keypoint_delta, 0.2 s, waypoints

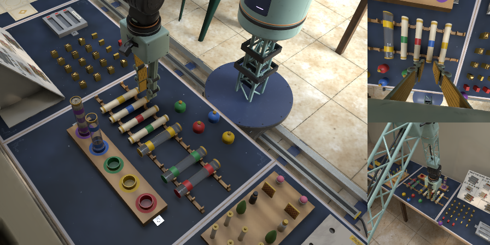R -76 829 766, 0 100 0, -66 0 75, 32. Base. Camera 896, 4 79 61, 100 -5 0

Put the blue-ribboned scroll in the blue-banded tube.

R501517499503500497498500504 B500500500
